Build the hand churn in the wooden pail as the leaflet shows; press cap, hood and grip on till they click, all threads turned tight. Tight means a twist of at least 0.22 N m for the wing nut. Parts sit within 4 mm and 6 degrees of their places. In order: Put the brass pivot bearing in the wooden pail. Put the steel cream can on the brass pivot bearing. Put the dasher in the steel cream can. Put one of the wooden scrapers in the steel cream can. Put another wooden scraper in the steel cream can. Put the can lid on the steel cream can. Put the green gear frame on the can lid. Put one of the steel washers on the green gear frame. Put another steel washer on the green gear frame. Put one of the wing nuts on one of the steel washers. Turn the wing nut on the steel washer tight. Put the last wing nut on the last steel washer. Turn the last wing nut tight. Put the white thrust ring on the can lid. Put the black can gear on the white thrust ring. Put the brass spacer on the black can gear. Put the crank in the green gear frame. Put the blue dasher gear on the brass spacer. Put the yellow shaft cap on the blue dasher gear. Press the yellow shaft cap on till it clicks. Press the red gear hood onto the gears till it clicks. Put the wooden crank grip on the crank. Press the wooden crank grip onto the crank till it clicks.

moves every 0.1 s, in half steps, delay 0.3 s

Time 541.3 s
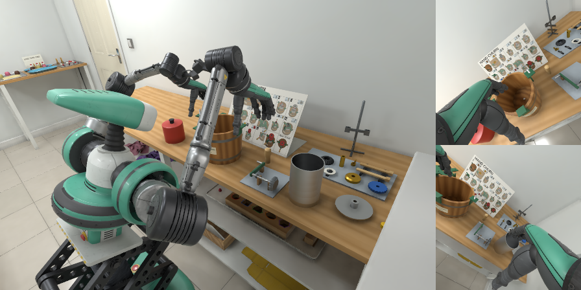C531 R516578403499600500566501575096t515488623i521606624m504606625r487607622l472604602e474585328 L475594476500600500434500425096t515512623i521394624m504394625r487393622l472396602e389571501

hold
R501504502501494502500
R503512508503484505500
R506518513507472507500
R510522515513466509500
R510522515515462509500
R510520515519460512500 L499498498
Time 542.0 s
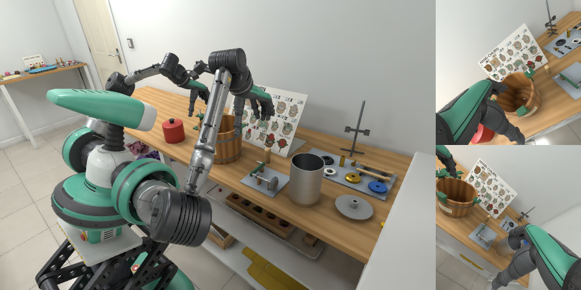C531 R516579404497600501561501580096t515488623i521606624m504606625r487607622l472604602e476587328 L474594476500600500434500425096t515512623i521394624m504394625r487393622l472396602e389571501

R512516516524460511500
R514514515526462512500
R515510512526464512500
R516508511528464511500
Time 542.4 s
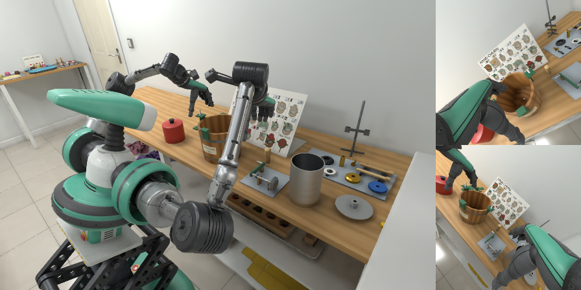C531 R517584408488599511537494593096t515488623i521606624m504606625r487607622l472604602e485596330 L475594476500600500434500425096t515512623i521394624m504394625r487393622l472396602e389571501

R519506512531466511500
R521508511534468512500
R525508510534470512500e539564546
R526510512535470514500
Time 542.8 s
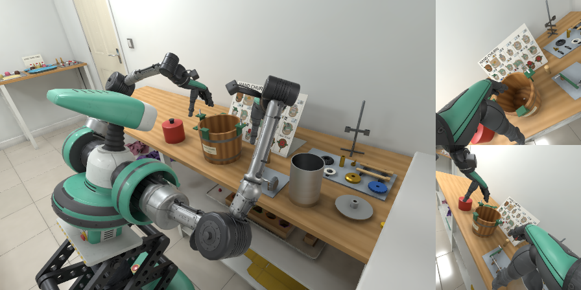C531 R520586411476594526514477596096t515488623i521606624m504606625r487607622l472604602e494608335 L474594476500600500434500425096t515512623i521394624m504394625r487393622l472396602e389571501

R527510509535472514500
R528510511537472514500
R531512511535476514500
R532514513535478514500
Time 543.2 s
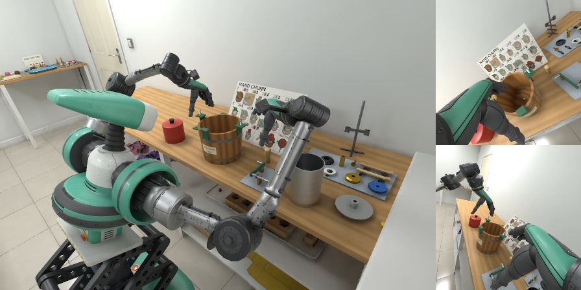C531 R525587414461582541497455589096t515488623i521606624m504606625r487607622l472604602e502621344 L475594476500600500434500425096t515512623i521394624m504394625r487393622l472396602e389571501

R526512512529482512500
R521510511524486511500
R511506507514492508500
hold
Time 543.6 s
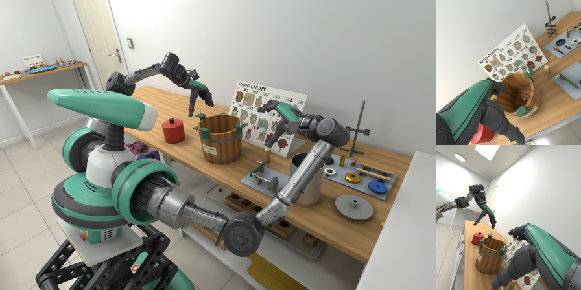C531 R530589417445566552489433573096t515488623i521606624m504606625r487607622l472604602e506631353 L475594476500600500434500425096t515512623i521394624m504394625r487393622l472396602e389571501

hold
hold
hold
hold
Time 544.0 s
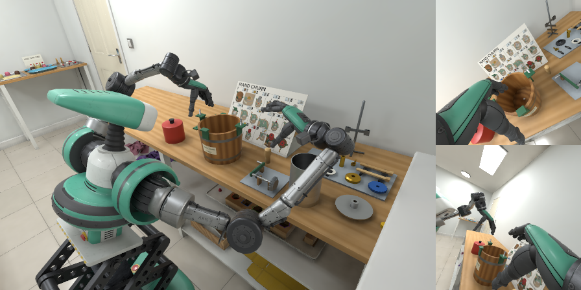C531 R532590419440559554488426567096t515488623i521606624m504606625r487607622l472604602e507635358 L475594476500600500434500425096t515512623i521394624m504394625r487393622l472396602e389571501

hold
Rr500498500
Ri501500500m501500500r500475500l501490505
Ri502500500m502500500r501445484l504460505
Ri502500500r502441458l507438483
Rr502463446l506449456
Rr501488463l503477457
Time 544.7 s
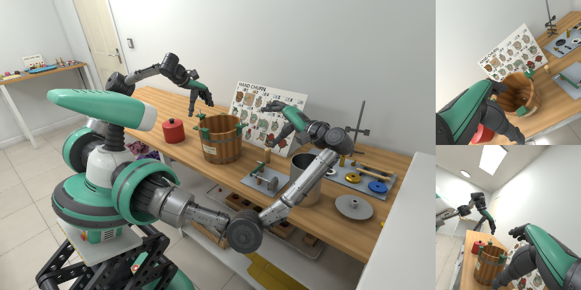C531 R532590418440559554488427567096t515488623i521606624m504606625r487599622l472602603e507635358 L475594476500600500434500425096t515512623i521394624m504394625r487393622l472396602e389571501

Rl500498474
Rr500501497l500500494
R502500503501500497500t500503501i500494501m500497500r501500498l500500496 L498498504
R510508515497502495500t500509501i500488501m500491500 L491492523500502500500
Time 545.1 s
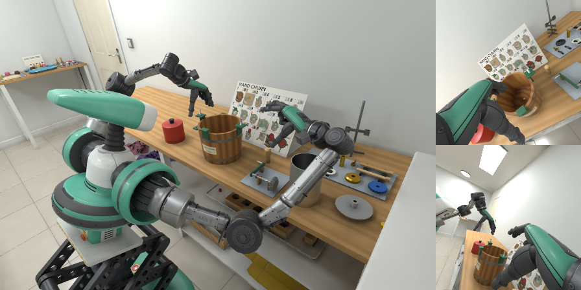C531 R532590418440559554488427567096t515488623i523606624m506606625r490540570l479538569e507635358 L475594476500600500434500425096t515512623i521394624m504394625r487393622l472396602e389571501

R521516534491504489500t500511501i501486501m500488500 L482484547503508501500
R535528556481510481500t500511500i501495500m500488500 L473474576506518501500
R543536572473514472500t500505500i500497500m500495500 L465466598508528502500
R547540579465518468500t500501500i499500500 L459462611511538502500e436522548
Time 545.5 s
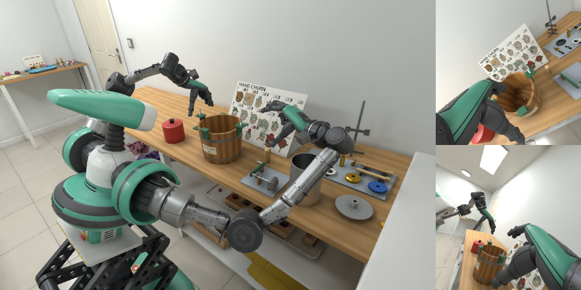C531 R533590419441560554487427567095t515491624i523599625m506603625r490540566l478538560e508634359 L474594477500600500434500425096t515512623i521394624m504394625r487393622l472396602e388571502

R547538579461520465500t500514501i499491500m500494500r500501499l501501499 L457460615514546503500e433524544
R546536577460520466500t500502500i500499500m500498500r499500500l501500500 L457460615515550502500e437528539
R545538578458520467500t500514500i500495500m500493500r500500499l500500499 L457460615515552502500e446532534
R547542582456520468500t500495499i501503500m501501500r500500501l500500501 L455462616517550501500e454532529
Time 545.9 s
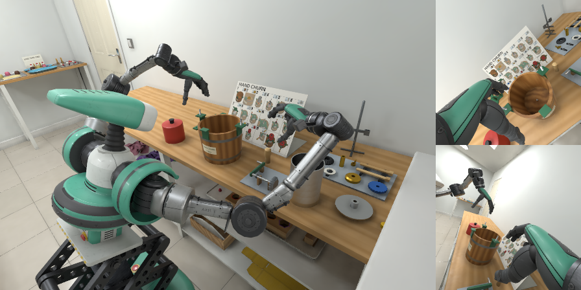C531 R542598432457578546482443580077t515501624i523592626m506593625r491540566l478539560e511628367 L468587496499600505421502438096t515512623i521394624m504394625r487393622l472396602e378575511

R550542582456520468500 L455462616516546499500e463526521
R550542582461518472500m500503500 L457464608513540499500e474518514
R545540575466516476500 L464466596511532498500
R535530559478512483500 L472472572506518498500
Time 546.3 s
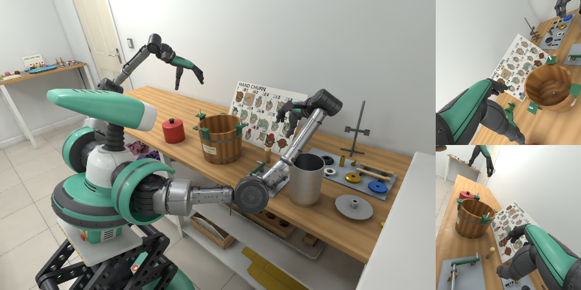C531 R552607447481595524484473595061t515511625i523587626m506587625r490540565l479539559e513619380 L459579520501599516405506470096t515512623i521394624m504394625r487393622l472396602e366581518

R525522539486506490500 L482484547503508498500
R515512519494502494500 L492492521
L497496507
L499498498501500502500
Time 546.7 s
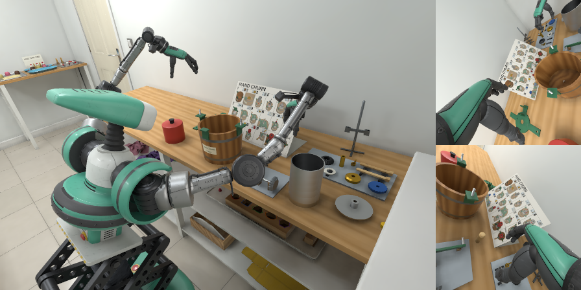C531 R561615461498600502492498600071t515504624i524590626m506590625r490540566l479539560e512611394 L452573540507597521401509492096t515512623i521394624m504394625r487393622l472396602e363584520

hold
hold
R499496498 L499496498
R496482498e496490505 L496482498502500499500e511500502
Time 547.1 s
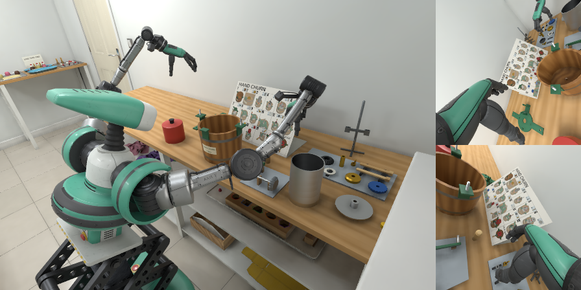C531 R563616464500600499493501600072t515504624i524590626m506590625r490540566l479539560e511609398 L450572543507597522401509494096t515512623i521394624m504394625r487393622l472396602e363584520

R495460496502500499500e488468510 L494462494e522494501
R496442498e479444516 L493444493e528480496
R496438498502500499500e474430519 L494438494502500499500e531470490
R499448498e473428517 L496450498e526468488
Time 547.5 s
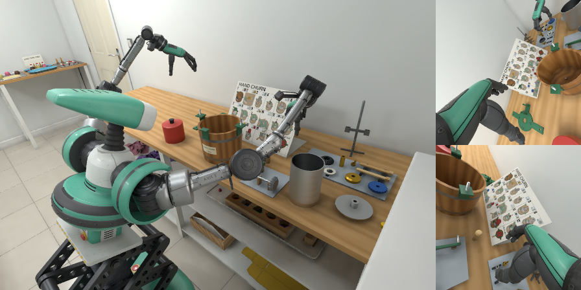C531 R563615463500600499493501600072t515504624i524590626m506590625r490540566l479539560e511609398 L450571543507597523401509494096t515512623i521394624m504394625r487393622l472396602e364584520

R501460502e476436510 L501462502500500500500e515470490
R501472502e479444508 L502472503e511474491
R501470502e478438509 L504468502e514472489
R501468502e473426510 L503468501e511472488
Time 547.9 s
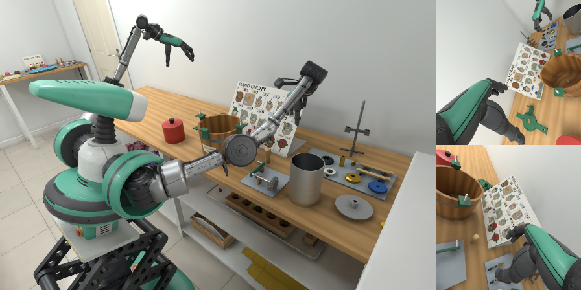C531 R563603463501600501493499600072t515504624i524590626m506590625r490540566l479539560e506596401 L449559541508597524401510494096t515512623i521394624m504394625r487393622l472396602e370578518

R503470498500502500500e464404514 L501472502e514476489
R499470498e463404509 L502480503498500501500e515482490
R494476502e475430502 L505494504e516492492
R497490499499498498500e488470500 L503502505e513502499
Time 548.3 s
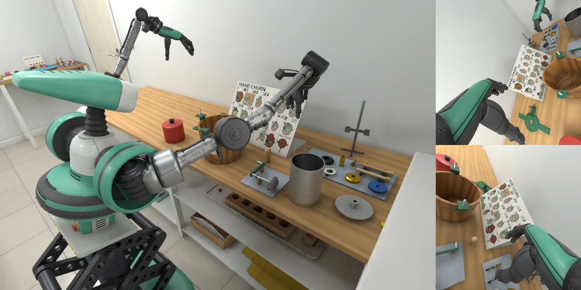C531 R563598463500600500493500600072t515504624i524590626m506590625r490540566l479539560e501582403 L450553542508597523401510494096t515512623i521394624m504394625r487393622l472396602e373572515

Re500498500 L502506503e507506500
hold
hold
hold
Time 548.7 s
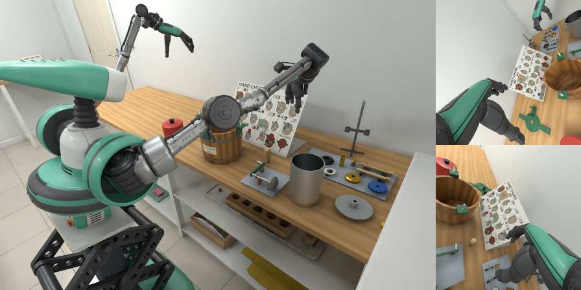C531 R562592463500600500494500600072t515504624i524590626m506590625r490540566l479539560e496568404 L450550542508597522401509494096t515512623i521394624m504394625r487393622l472396602e375570514

L495494496500500500500 B501496500
L498496497 B505486499
B510473499
B516460498
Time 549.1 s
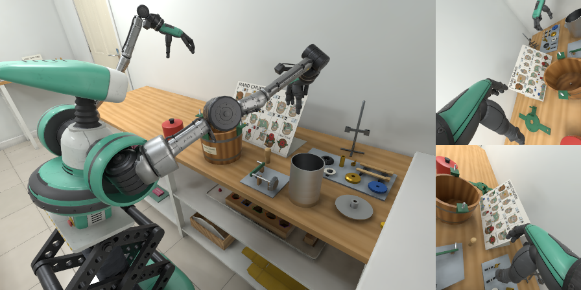C531 R563593463501600500493500600072t515503624i524590626m506590625r490540566l479539560e496569404 L451551543508597522401509494096t515512623i521394624m504394625r487393622l472396602e376571514

R511508495501500502500 B519450498
B522442497
B523439498
R499496498 B524438498
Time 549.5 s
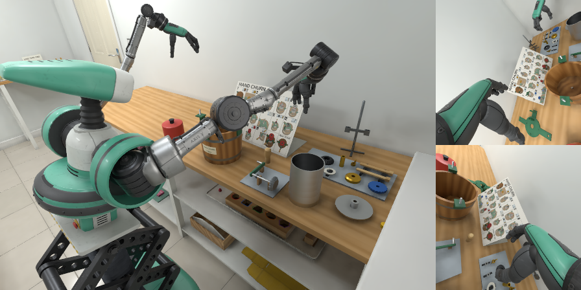C531 R571592459502600500493500600072t515503624i524590626m506590625r490540566l479539560e506569400 L459551539508597522401510494096t515512623i521394624m504394625r487393622l472396602e385571510

B523441498
B521446497
B517455498
B513465498
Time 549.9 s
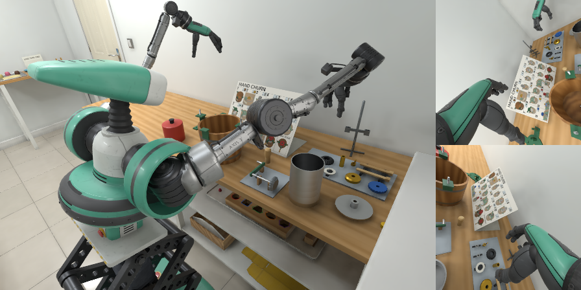C531 R597593448501600500494500600072t515503624i524590626m506590625r490540566l479539560e530568390 L486551529508597522401509495096t515512623i521394624m504394625r487393622l472396602e410571501

B508478499
hold
hold
hold
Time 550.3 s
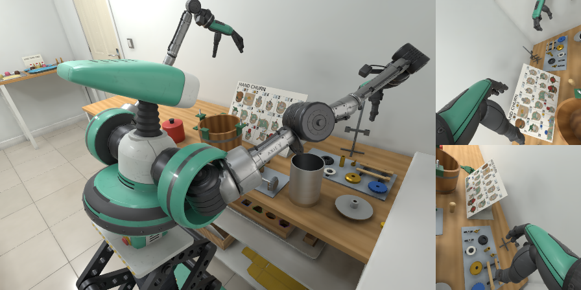C531 R617594440500600501494500600072t515503624i524590626m506590625r490540566l479539560e549568382 L507551521507597522400509496096t515512623i521394624m504394625r487393622l472396602e430571494

hold
hold
L505500497
hold
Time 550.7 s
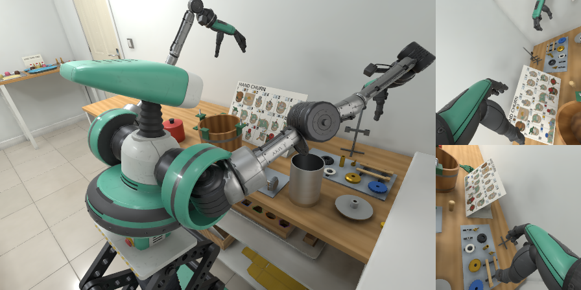C531 R618592439501600500494500600072t515503624i524590626m506590625r490540566l479539560e551568381 L507551521508597522401509496096t515512623i521394624m504394625r487393622l472396602e432571493

hold
hold
hold
R502502499e503508498
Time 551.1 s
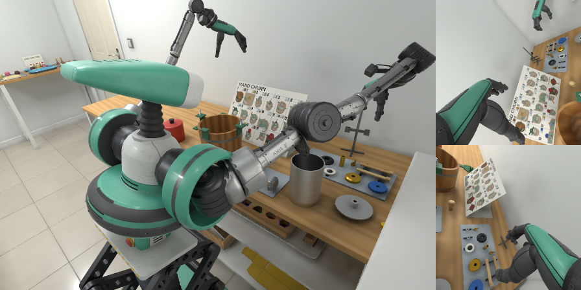C531 R619593439501600500495500600072t515503624i524590626m506590625r490540566l479539560e551568381 L508551520508597522400509496096t515512623i521394624m504394625r487393622l472396602e433571493

R506520498e522554486
R507542496
R508578495
R508602495
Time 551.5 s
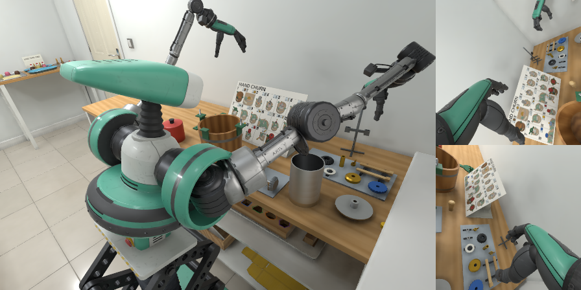C531 R619593439501600500494500600072t515503624i524590626m506590625r490540566l479539560e551569381 L508551520508597522401509496096t515512623i521394624m504394625r487393622l472396602e433571493

R505620497
R502624499498502501500
R497628499
R497628499
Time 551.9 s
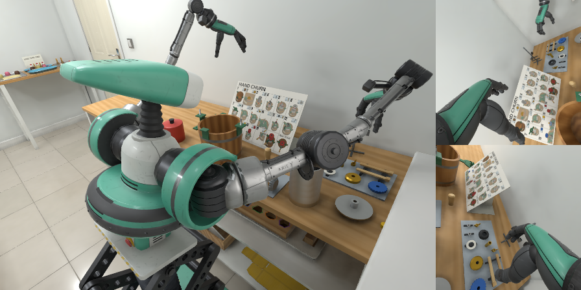C531 R620607438501600500494500600072t515503624i524590626m506590625r490540566l479539560e558589376 L508551520508597522401509496096t515512623i521394624m504394625r487393622l472396602e433571493

R498622501501500502500
R500610500
R500586500
R500558500
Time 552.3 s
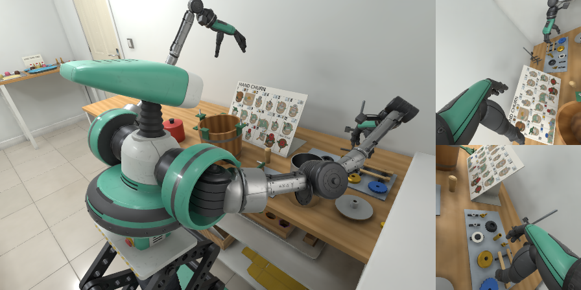C531 R620633438500600499495501600072t515503624i524590626m506590625r490540566l479539560e558607371 L508551520508597522401509496096t515512623i521394624m504394625r487393622l472396602e433571493

R498528501
hold
R500500500
hold
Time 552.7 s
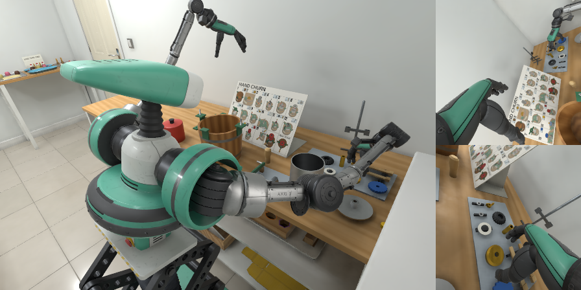C531 R620650438500600500495500600072t515503624i524590626m506590625r490540566l479539560e556615370 L508551520508597522401509496096t515512623i521394624m504394625r487393622l472396602e433571493

hold
R496512500
R494526502
R494538499
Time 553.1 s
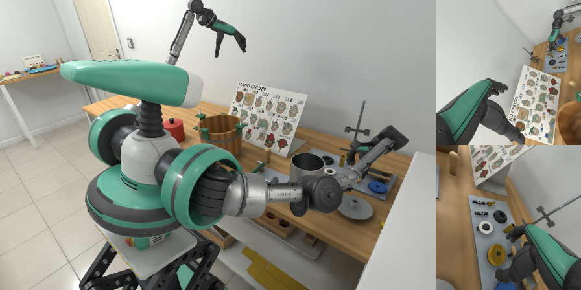C531 R620653438500600500495500600072t515503624i524590626m506590625r490540566l479539560e556616370 L508551520508597522401509496096t515512623i521394624m504394625r487393622l472396602e433571493

R497538499t500501500i500499500m500499500
R500534500
R500522500
R500510500
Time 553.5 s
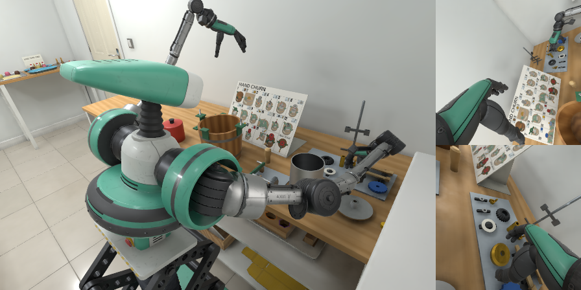C531 R619658438500600500495500600072t515504624i524590626m506590625r490540566l479539560e555618369 L508551520508597522401509496096t515512623i521394624m504394625r487393622l472396602e433571493

hold
hold
Rt500504501i500498500m500497500
Rt500506500i500496500m500495500
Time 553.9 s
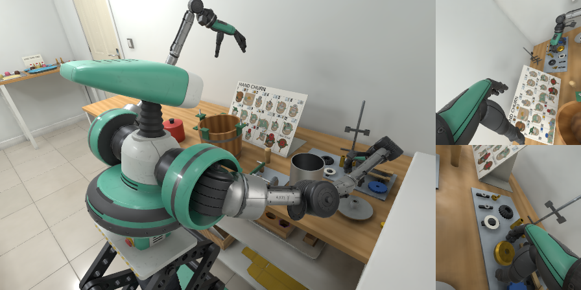C531 R619663438499600500495500600070t515504624i524589626m506589625r490540566l479539560e554619369 L508551520508597522401509496096t515512623i521394624m504394625r487393622l472396602e433571493

Rm500495500
Rt500504500i500496500m500495500
Rt500505500i500496500m500495500
Ri500496500m500495500
Rt500504500i500495500m500495500
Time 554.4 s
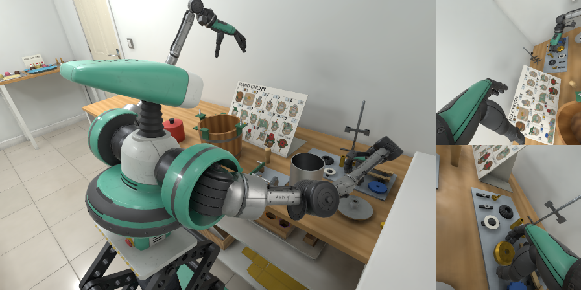C531 R619662438500600500495500600060t515510624i524585626m506584625r490540566l479539560e554619369 L508551520508597522401509496096t515512623i521394624m504394625r487393622l472396602e433571493

Rt500504500i500495500m500495500
Rt500499500i500495500m501500500
Rt500503500i500499500m500499500l500500499
Rt500508499i499498499m500497499r500500498l500500498
Rt501513498i499496499m500494498r500500497l501500497
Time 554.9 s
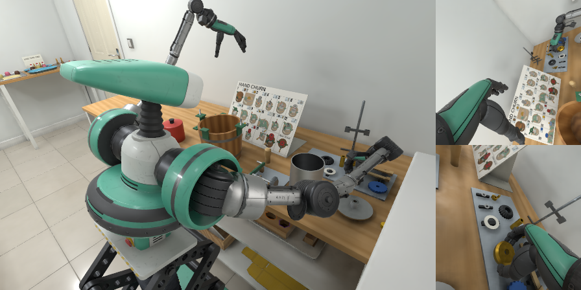C531 R619662438500600500495500600051t515513624i524580626m506579626r490540566l479539560e554619369 L508551520508597522401509496096t515512623i521394624m504394625r487393622l472396602e433571493

Ri499495499
Rt501512499i500493500m500493499r500500497l501501497
Rt500512499r500500497
Rl500500498
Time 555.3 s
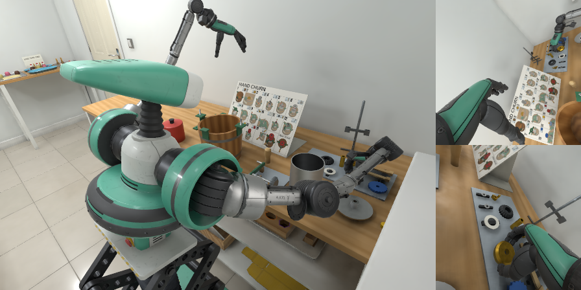C531 R619663438500600500495500600049t515515624i524579625m506578625r490540564l479539558e554619369 L508551520508597522401509496096t515512623i521394624m504394625r487393622l472396602e433571493

Ri499494499r500500497l500500498
R500494500
R499476498r500501497l500501498
R497452502
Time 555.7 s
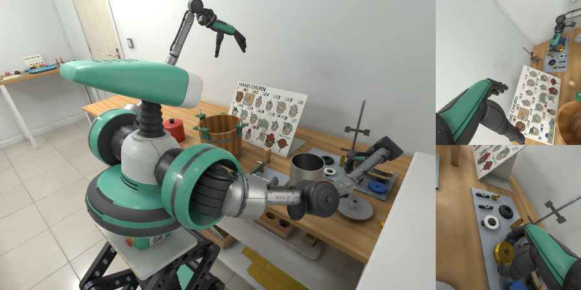C531 R619662438500600500495500600049t515514624i524578626m506578626r490540561l479540555e554619369 L508551520508597522401509496096t515512623i521394624m504394625r487393622l472396602e433571493

R484424512499500498500
R467408526r499501498l500501498
R441408542497498499500
R423416554
